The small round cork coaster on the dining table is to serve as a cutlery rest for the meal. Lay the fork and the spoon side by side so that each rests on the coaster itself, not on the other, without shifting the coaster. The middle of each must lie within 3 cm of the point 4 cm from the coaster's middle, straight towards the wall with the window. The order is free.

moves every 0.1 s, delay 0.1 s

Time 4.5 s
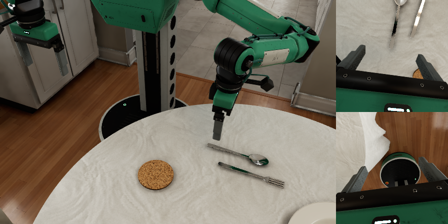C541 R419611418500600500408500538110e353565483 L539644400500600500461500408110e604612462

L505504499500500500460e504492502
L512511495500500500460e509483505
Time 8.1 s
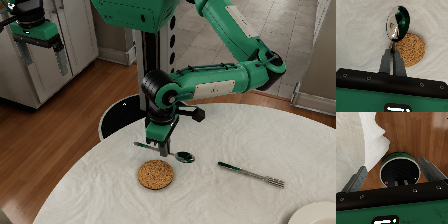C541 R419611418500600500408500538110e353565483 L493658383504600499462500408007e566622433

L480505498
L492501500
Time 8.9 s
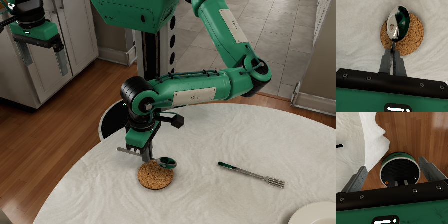C541 R419611418500600500408500538110e353565483 L486660382505600498462500408007e561623431

L500517501
L499518502
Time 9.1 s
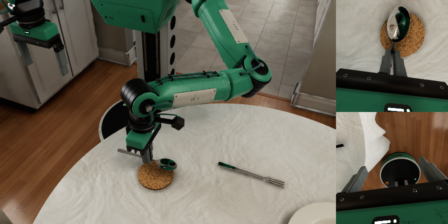C541 R419611418500600500408500538110e353565483 L486664382505600498462500408007e561625432

L499512502
L499505501
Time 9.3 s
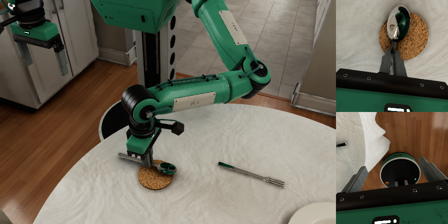C541 R419611418500600500408500538110e353565483 L486667382505600498462500408007e561626433

L500501501
hold
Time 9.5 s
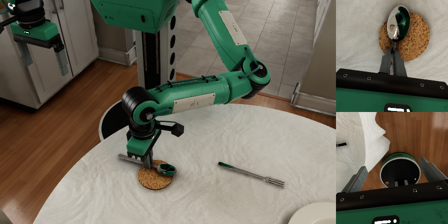C541 R419611418500600500408500538110e353565483 L486667382504600498462500408007e561626433

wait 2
L500499501
L500498501500500499514
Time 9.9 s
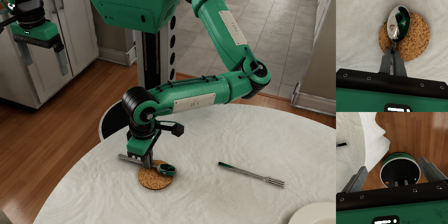C541 R419611418500600500408500538110e353565483 L486667382504600498462500408007e561626433

hold
hold
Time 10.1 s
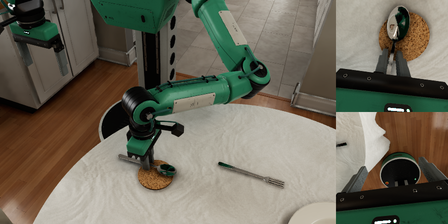C541 R419611418500600500408500538110e353565483 L486667382505600498462500408021e561626433

hold
hold
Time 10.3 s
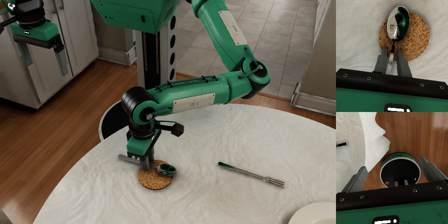C541 R419611418500600500408500538110e353565483 L486667382505600498462500408021e561626433

hold
L499487501
L501474501e501488495
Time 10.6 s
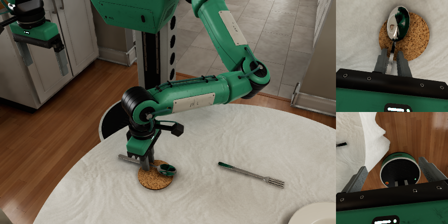C541 R419611418500600500408500538110e353565483 L486667382505600498462501408021e561625432

L511461501500500501500e512474494
L524457501500500501525e523467497
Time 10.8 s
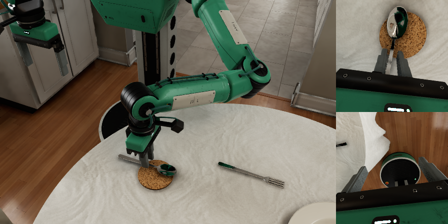C541 R419611418500600500408500538110e353565483 L486660382505600498461500408021e563620431

L539466500500500501500e533471505
L550480500501500501500e538480514
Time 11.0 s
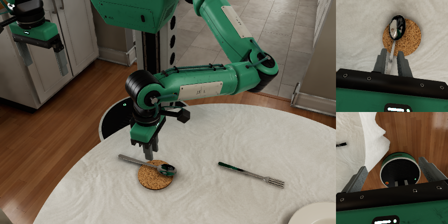C541 R419611418500600500408500538110e353565483 L493651382504600498461500408044e571614432

L556489499501500501500
L557491499501501501500
